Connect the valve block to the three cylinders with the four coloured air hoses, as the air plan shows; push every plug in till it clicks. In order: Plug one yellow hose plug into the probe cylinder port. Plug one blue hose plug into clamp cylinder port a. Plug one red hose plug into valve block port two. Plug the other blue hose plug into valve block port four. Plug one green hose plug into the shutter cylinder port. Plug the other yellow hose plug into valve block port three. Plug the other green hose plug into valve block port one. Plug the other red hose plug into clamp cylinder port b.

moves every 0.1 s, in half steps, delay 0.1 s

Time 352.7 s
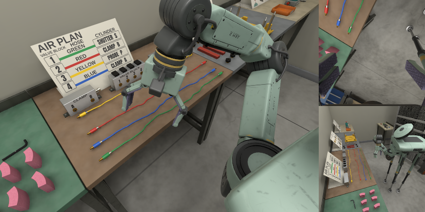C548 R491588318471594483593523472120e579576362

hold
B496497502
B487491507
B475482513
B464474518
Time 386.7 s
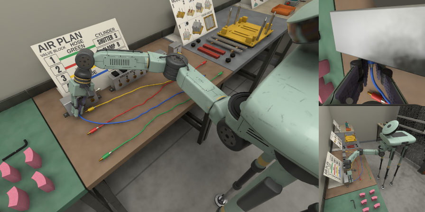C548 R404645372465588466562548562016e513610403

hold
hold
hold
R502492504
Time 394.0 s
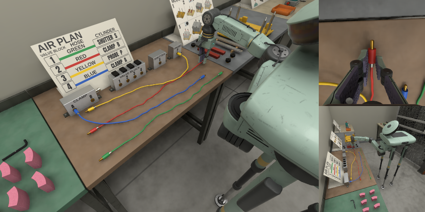C548 R561643472500600501566501425013e613600400

R477414487510484504500e499458489
R456424475517476505500e509462481
R441446467524474506500e518478479
R437472466526474507500e520494483
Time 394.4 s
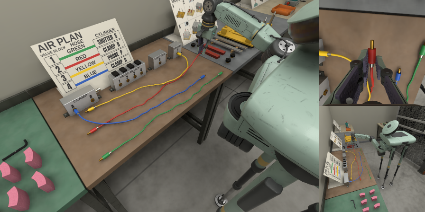C548 R553627468496599513576511437013e614592396

R437488466526472507500
R440496466526474504500
R440500468527474503500
R441500470527474503500e514506491
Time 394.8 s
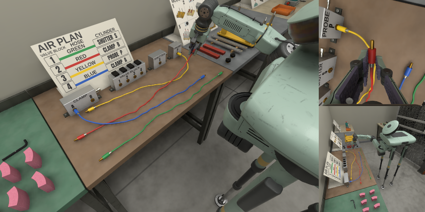C548 R539626461489594531587525457013e618594393

R443500468526474501500e509502492
R441498467525472498500e505502497
R440500466525472496500e497500503
R437500466522470493500e491496508
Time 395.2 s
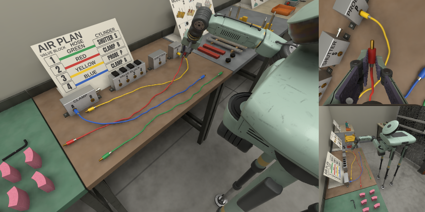C548 R526626454482587546594529480013e619594393

R432500462516468490500e476490516
R429500459511466488500e466486521
R429500459505466486500e456482525
R432500459498466485500e449480527
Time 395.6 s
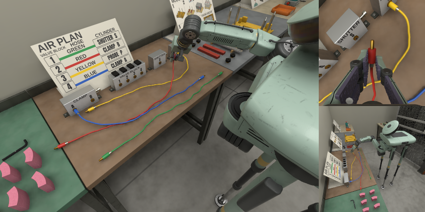C548 R512626445478584549597521507013e612591397

R434500460490468484500
R438500461486468482500
R439500463483470485500
R444500464479472487500
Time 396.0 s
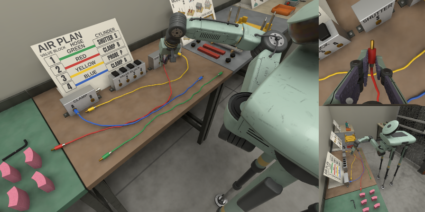C548 R498626437479591536595511528013e599588404

R445502465478472489500e435498525
R443502465475472489500e434498524
R444500464477472490500
R442500463475472492500
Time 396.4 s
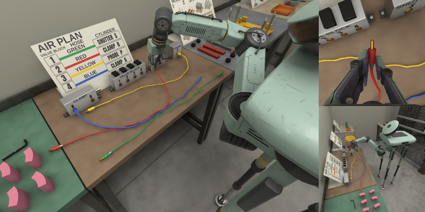C548 R486626429481597515588510546013e584588409

R436502460476472494500
R432506459476472494500
R428522455479470497500e417522515
R428542455482472500500e424532513
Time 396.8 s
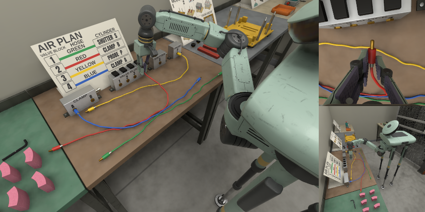C548 R471628420485599493577516562013e567592414

R450564469489482501500e455538511
R475578486493492502500e485542511
R494564498
R500544500
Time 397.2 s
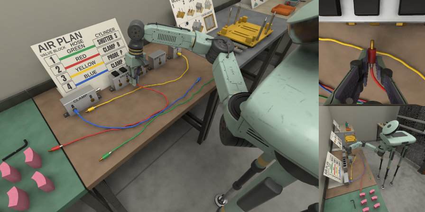C548 R464642416485598486571520567013e561601416

R502520501
R500506500
hold
hold
R494500510500498500500
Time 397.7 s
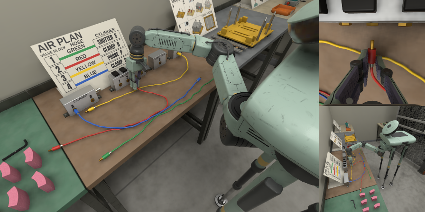C548 R464645416485598486571520567013e562602416

R486500519500496500500
R483500520
R485500514
R488500514
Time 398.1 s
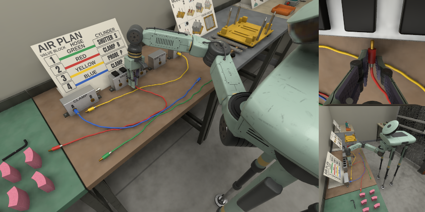C548 R461645420485598486570520568013e558603416

R487500515
R487500515502500501500
R485498517
R484498518503502503500e491492498
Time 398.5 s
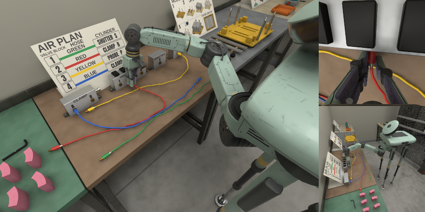C548 R459645422486598485570520569013e555603416

R484498518505502504500
R484498518
R490496515503504505500
R490496515
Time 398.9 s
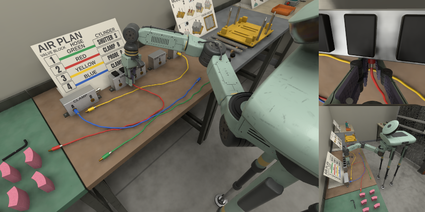C548 R458645423486598486570520568013e554602416

hold
R490496515506502505500
hold
hold
R493498508503500503500
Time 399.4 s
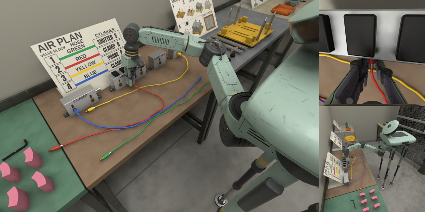C548 R458645423485598486570520568013e554602416

R497500503502500501500
R501500498500498500500
R504500495
hold
